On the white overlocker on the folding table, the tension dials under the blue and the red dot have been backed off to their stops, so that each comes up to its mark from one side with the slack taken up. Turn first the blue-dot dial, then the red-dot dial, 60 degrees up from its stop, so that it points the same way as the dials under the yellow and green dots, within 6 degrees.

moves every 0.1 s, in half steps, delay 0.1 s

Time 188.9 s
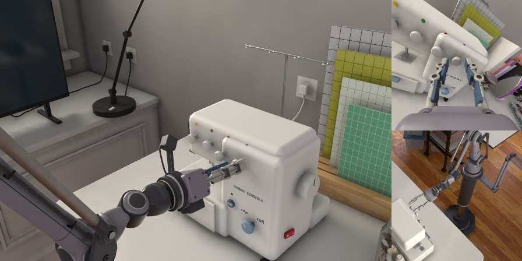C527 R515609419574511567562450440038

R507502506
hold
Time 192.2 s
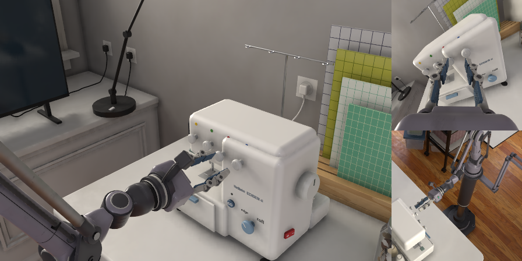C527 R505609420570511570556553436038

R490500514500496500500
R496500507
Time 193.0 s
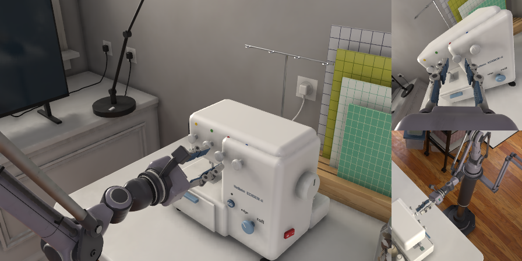C527 R504609425568511573558553438038

R517504521
R512502511
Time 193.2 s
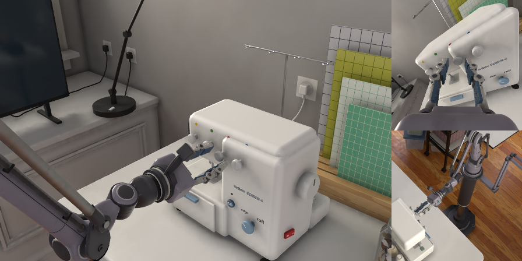C527 R506610428568511573558553438038

R507500506
R503500503
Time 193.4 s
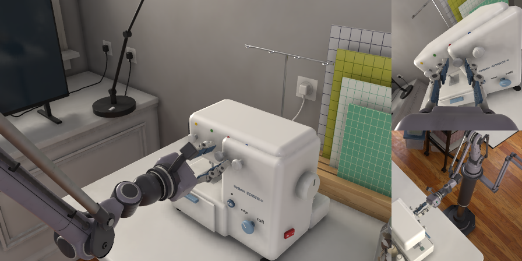C527 R507610429568511573558553438038

hold
hold
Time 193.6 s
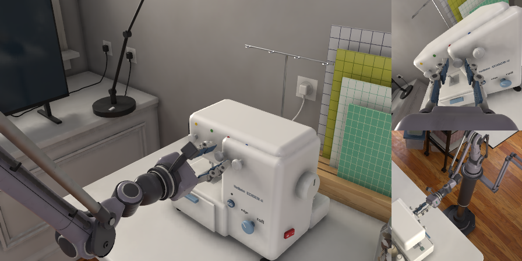C527 R507610429568511573558553438038

R500500500500500500462
hold
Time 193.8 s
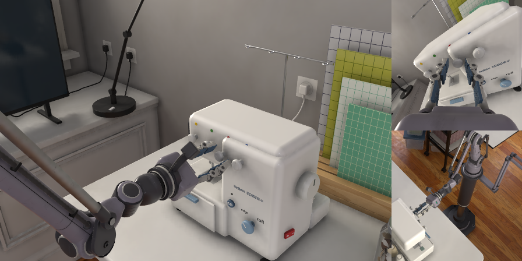C527 R507610429568511573558553438038

hold
hold
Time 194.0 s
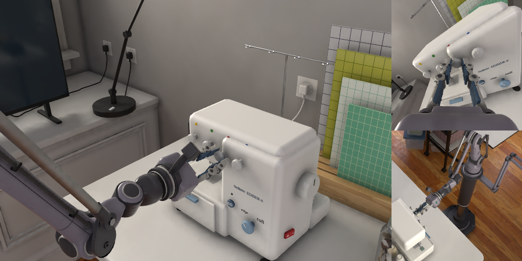C527 R507610429568511572557553437023

R497498503503498503500
R497498503518502519500
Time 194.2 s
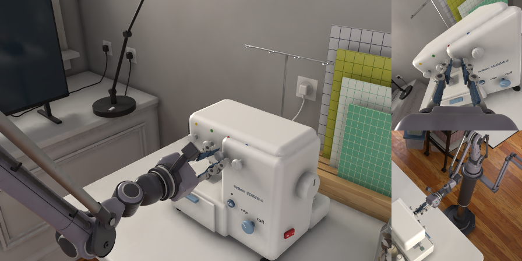C527 R507610429568512572557553438023

R497498503536504538500
R498498501552508554500
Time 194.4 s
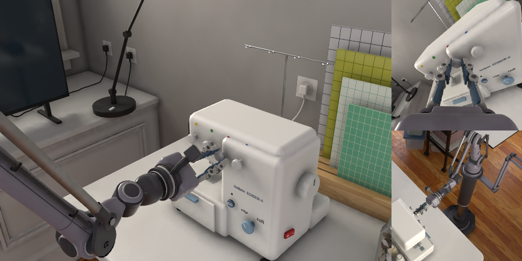C527 R507610429568512572551563442023

R498498501562510565500
R498500501563510568500
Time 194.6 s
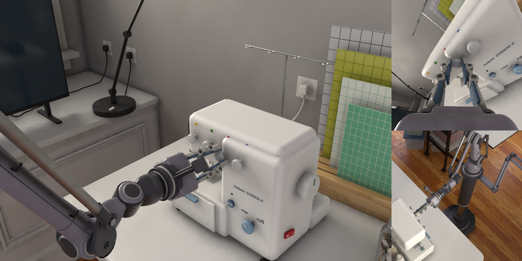C527 R508610429568511572534583456023

R496500501558510564500
R496500501547508551500
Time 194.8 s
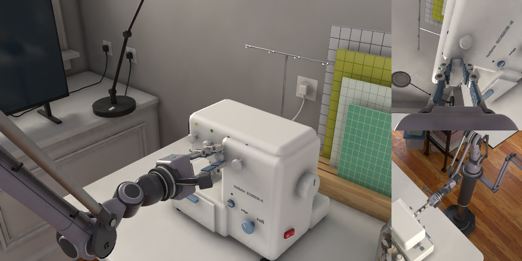C527 R508610429568511573511596476023

R496500501534506537500
R498500501517502521500
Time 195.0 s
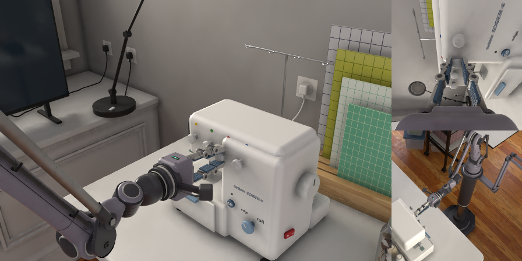C527 R508610429568511572494599491023

hold
hold
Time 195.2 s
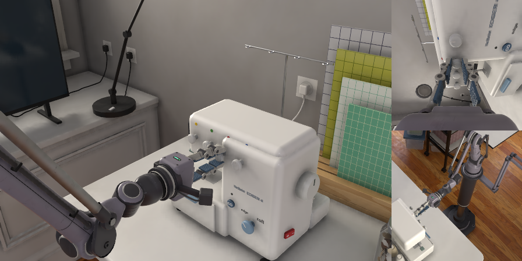C527 R508610429568511572488599496023

R496500501503500505500
R498500501506500508500
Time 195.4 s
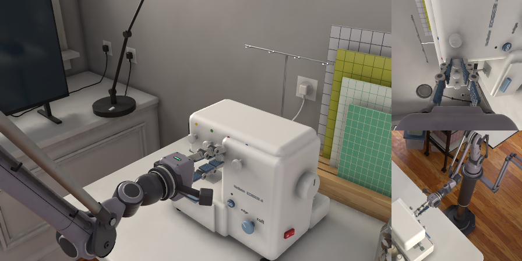C527 R508610429568511572488599496023

R498500501504500507500
R498500501503500505500
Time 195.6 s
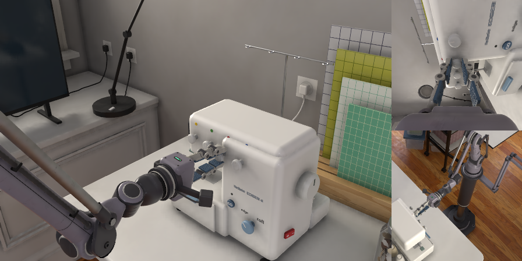C527 R508610429568511573485599499023

hold
hold
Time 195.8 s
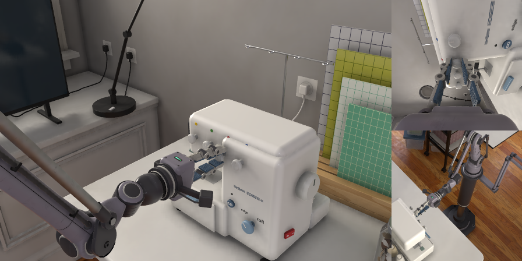C527 R508610429568511572484599499023

R496500501501500502515
hold
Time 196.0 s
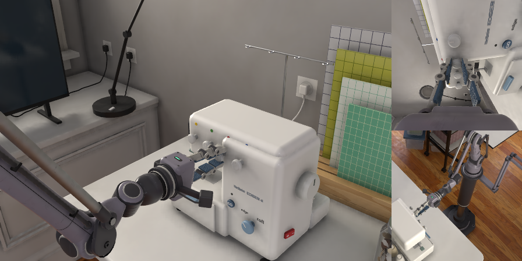C527 R508610429568511572484599500023

R498500501
R500500500500500500500
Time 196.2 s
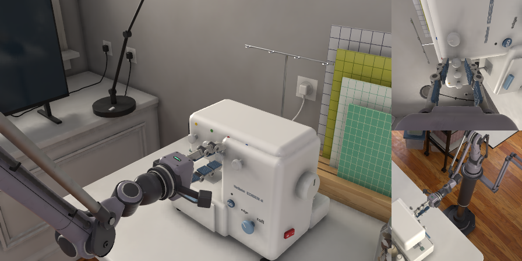C527 R507610429568511573483599500038

R499500498
R490498489
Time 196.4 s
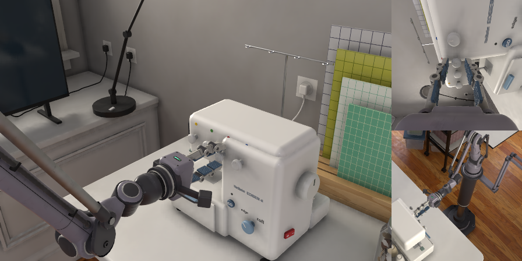C527 R507610429568511573483599500038

R479496476500500500512
R464488462
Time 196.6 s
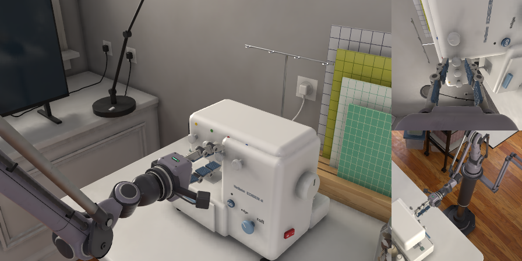C527 R506609428568511573483599500038

R456480452500500500540
R455472451500500500540
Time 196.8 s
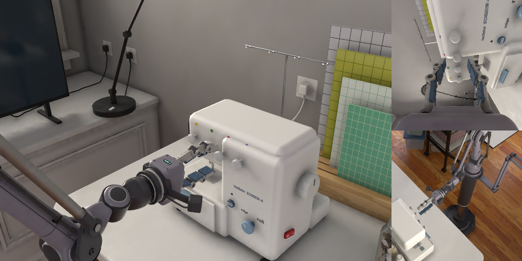C527 R501608423568511573483599500053

R463468460500500500540
R472472470500500500522
